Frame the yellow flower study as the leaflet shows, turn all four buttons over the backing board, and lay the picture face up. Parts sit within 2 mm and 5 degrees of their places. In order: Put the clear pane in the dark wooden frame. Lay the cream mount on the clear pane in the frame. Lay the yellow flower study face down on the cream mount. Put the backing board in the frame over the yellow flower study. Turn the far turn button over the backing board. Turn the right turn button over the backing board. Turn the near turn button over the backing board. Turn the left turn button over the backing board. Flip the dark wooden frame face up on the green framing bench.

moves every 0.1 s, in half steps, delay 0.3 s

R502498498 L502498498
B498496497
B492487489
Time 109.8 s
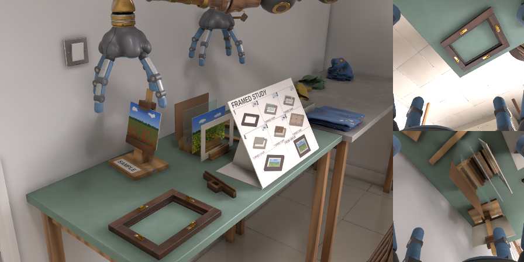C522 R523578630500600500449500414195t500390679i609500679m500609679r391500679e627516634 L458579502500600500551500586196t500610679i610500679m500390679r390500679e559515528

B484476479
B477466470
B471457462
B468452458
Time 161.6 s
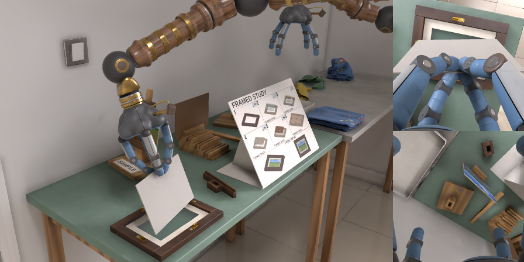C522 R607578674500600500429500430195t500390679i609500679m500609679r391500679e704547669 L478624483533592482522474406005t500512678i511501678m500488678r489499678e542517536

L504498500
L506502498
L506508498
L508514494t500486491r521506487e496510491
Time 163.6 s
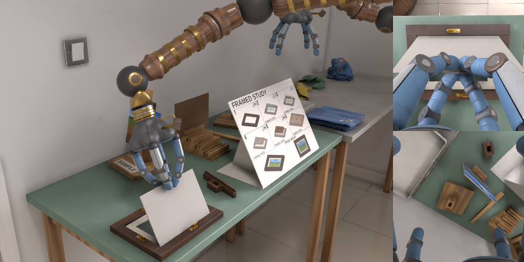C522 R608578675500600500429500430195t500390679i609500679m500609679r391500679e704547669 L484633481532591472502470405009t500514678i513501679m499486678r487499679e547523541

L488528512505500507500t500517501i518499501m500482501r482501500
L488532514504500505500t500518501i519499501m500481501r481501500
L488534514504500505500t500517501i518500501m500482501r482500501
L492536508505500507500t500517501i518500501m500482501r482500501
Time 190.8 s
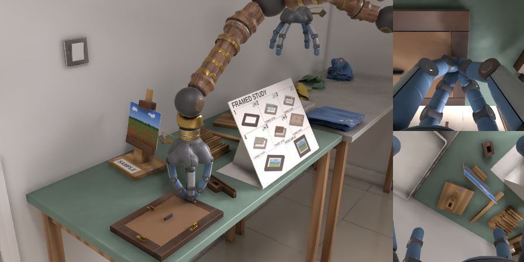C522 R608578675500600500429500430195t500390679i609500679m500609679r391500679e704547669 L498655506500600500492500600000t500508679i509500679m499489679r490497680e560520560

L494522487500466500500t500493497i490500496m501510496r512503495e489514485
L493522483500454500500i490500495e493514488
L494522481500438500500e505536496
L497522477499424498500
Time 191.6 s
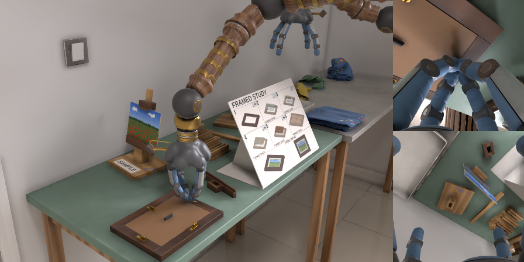C522 R608578675500600500429500430195t500390679i609500679m500609679r391500679e704547669 L497655503501600501433500574000t500508680i508500680m498489680r490498681e558522558

L512524477497422499500e506528499
L515524480499422498500e513536505
L518524481499422498500e504522498
L517522484497430499500m502509495e498512494
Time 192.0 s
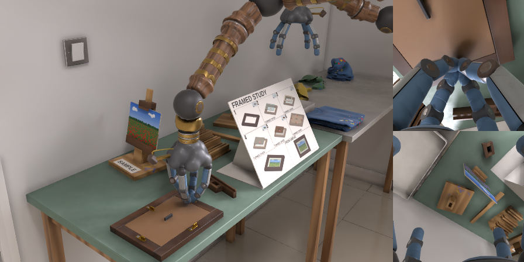C522 R608578675500600500429500430195t500390679i609500679m500609679r391500679e704547669 L498655500500600501403499523000t500508680i509500680m498489680r490498681e556520556

L511520491497474499500t500497497i495500496m502505496r507502495e502510499
L506518493499520498500t500506499i504500498m502496498r497503497
L503508497498532496500t500512500i510500499m501491499r490503498
L501494497499524498500t500513500i510500499m501490500r489502499
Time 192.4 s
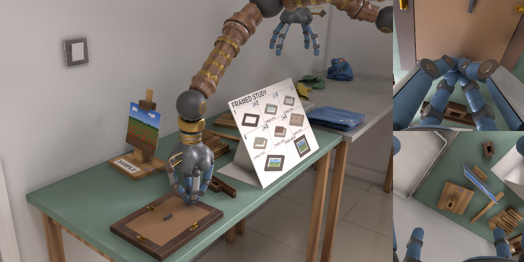C522 R608578675500600500429500430195t500390679i609500679m500609679r391500679e704547669 L499655499499600501404499473000t500508680i509500680m499489680r490497681e557521557

L499480498500514500500t500512501i508500501r490501500
L501468497t500496500i497500501m500502501r502500501
L504476494500508500500t500495500i496500500r503500500
L504490485500518500500t500494500i494500500r504500500e496500495
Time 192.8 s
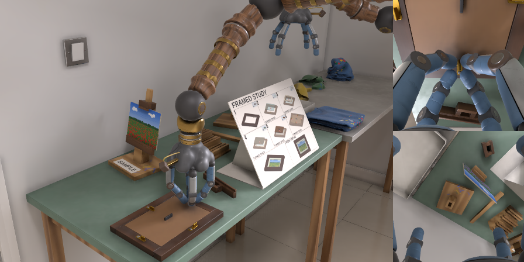C522 R607578674500600500429500430195t500390679i609500679m500609679r391500679e704547669 L499655499500600500400500491019t500520679i518500678m500481678r481500678e558522557

L504496474500532500500t500494500i494500500m500506500r505500500e494506492
L505494465500546500500i495500500m500506500e493510490
L506492463500558500500t500495500i494500500m500506500r505500500e493514488
L508490462500564500500t500494499i493500499m500507499r506500499e493514488
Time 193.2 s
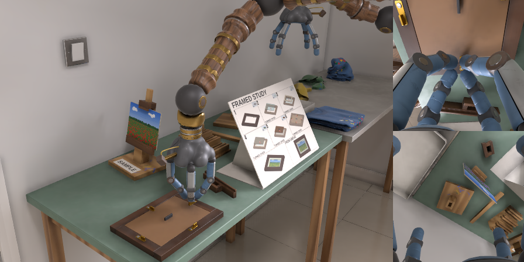C522 R608578675500600500429500430195t500390679i609500679m500609679r391500679e704547669 L499651497500600500400500503012t500516679i515500679m500484679r483500679e558519558

L508488462500566500500t500494500m500507499r506500500e496514491
L506488463500566500500t500494499r507500499e496516491
L505488465500566500500t500496498m501506497r504500498e496516491
L507488465500566500500t500493496i491500495m501509495r507500496e496516491
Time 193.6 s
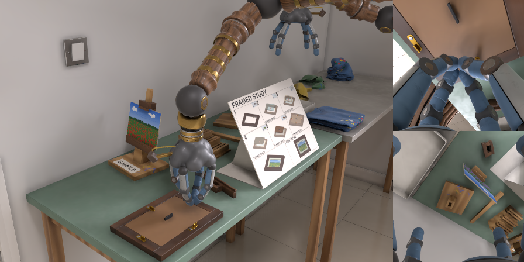C522 R608578674500600500429500430195t500390679i609500679m500609679r391500679e704547669 L500649489500600500411500546003t500511680i511500681m499488681r487500680e556521556

L507488465500566500500m500509495r507500496e495516489
L506488463500566500500t500492497i489500495m500510495r509500496e494518487
L506490463500560500500e494518487
L507494465500552500500t500494496i491500495m500509495r508500496e494518485
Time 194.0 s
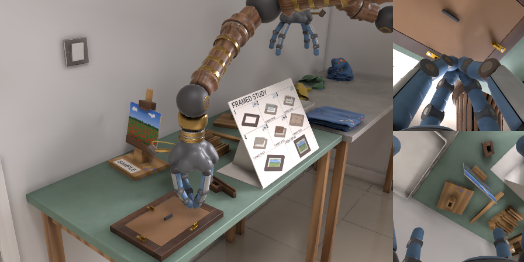C522 R608578675500600500429500430195t500390679i609500679m500609679r391500679e704547669 L501646481500600500446500584002t500510681i511500681m500489681r488500680e555524553

L506494473500536500500t500495497i493500496m500507496r506500497
L506496482500522500500
Lt500494497i491500495m500509495r508500496
L501500497t500494496
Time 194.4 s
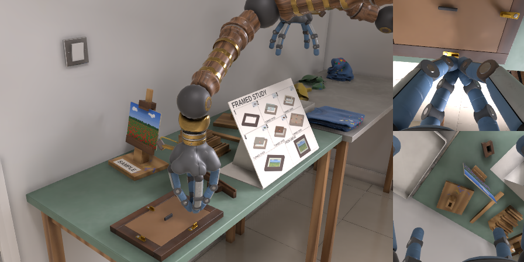C522 R608578675500600500429500430195t500390679i609500679m500609679r391500679e704547669 L502645473500600500486500599001t500510681i511499681m499489681r488500681e554527550

Lm499509495
hold
Li492499495
L504508498
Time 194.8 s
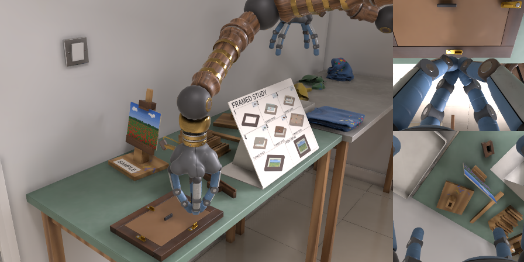C522 R608578675500600500429500430195t500390679i609500679m500609679r391500679e704547669 L502645472501600500492500600002t500510680i511499681m499489681r488500681e553528549

L503520501
L503534501501500502500t500495497r507501496
L502540499
L502532499i492499496m499508495
L500518500
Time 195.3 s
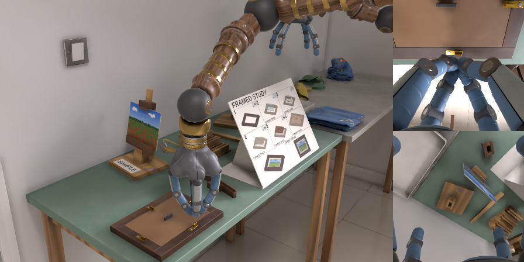C522 R608578675500600500429500430195t500390679i609500679m500609679r391500679e704547669 L502647472501600500492500600002t500510680i511499681m499489681r488500681e553530549

L502510499e498502496
L504508498i493500496m498508496
L502508499t500493496i487501496m498513496r509499494
L503510501i486502497r509499495
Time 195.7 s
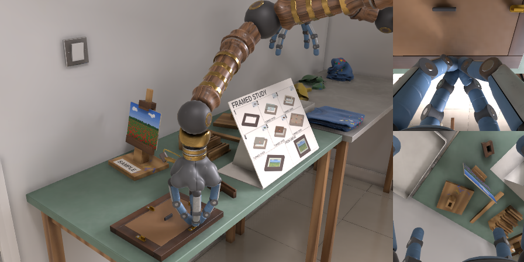C522 R607578674500600500429500430195t500390679i609500679m500609679r391500679e704547669 L502654472500600500492500600002t500510680i511499681m499489680r488500680e554535547

L503514501500496500500t500493496i486502496m499512496r510498495
L502520504500492500500t500492496
L500524504501484497500t500491496i487501494m500511495
L499526507501476497500
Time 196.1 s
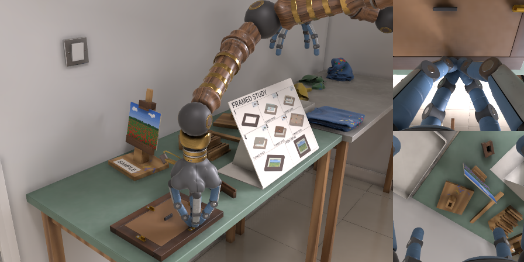C522 R608578675500600500429500430195t500390679i609500679m500609679r391500679e704547669 L502655472499600500492500600000t500509679i509498682m500492681r489503679e553534547

L495526509502466499500t500490495
L491526510502454499500t500490495i486501493e495498493
L489526509502438499500i486502493m502512495r513498494e488492488
L486526508503424501500t500490495e487492484
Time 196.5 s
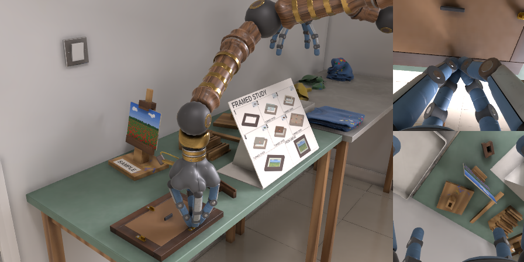C522 R608578675500600500429500430195t500390679i609500679m500609679r391500679e704547669 L502655472500600499480501598000t500510681i509498683m499493681r487503680e553534546

L485526504503420501500t500493496i490502495m501508496r509498495e485492480
L484528503503420501500i491503495r509498495e487498480
L483528501503422501500m500506496e486502478
L484526498501422502500i492503495r509498495e487502480
